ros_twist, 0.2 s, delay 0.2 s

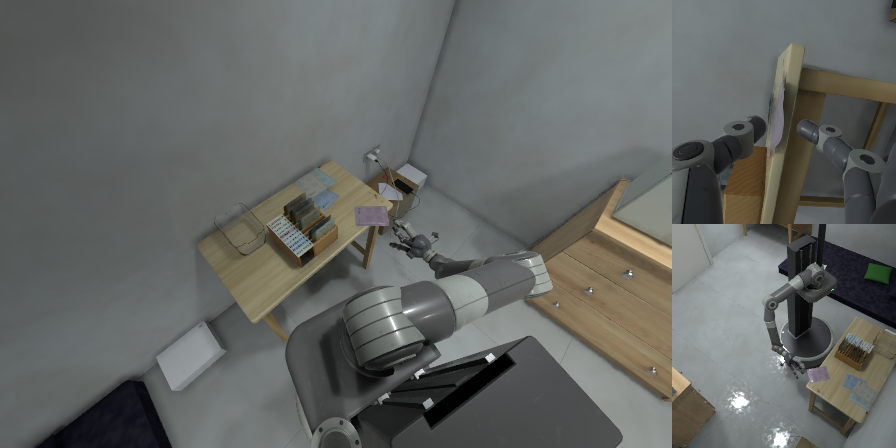R 435 -418 3, 99 15 -6, -4 -13 -99, 32, tips 0 -31 176, 30 122 159, 0 24 178, -30 119 162. Base. Head -28 55. Camera 3 122 931, 51 -27 -82, -47 -88 0

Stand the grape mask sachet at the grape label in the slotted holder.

twist: {linear: {x: 0.098, y: 0.021, z: -0.003}, angular: {x: 0.15, y: -0.03, z: -0.06}}
gripper: {position: 0.029}
thumb: {thumb_x: 0.000, thumb_y: 0.010, thumb_z: 0.000}
index: {index_x: 0.000, index_y: 0.005, index_z: -0.003}
middle: {middle_x: 0.000, middle_y: 0.009, middle_z: 0.000}
ring: {ring_x: 0.000, ring_y: 0.000, ring_z: 0.000}
cmd_vel: {linear: {x: 0.000, y: 0.000}, angular: {z: 0.00}}
head: {pan: 0.00, tilt: 0.00}
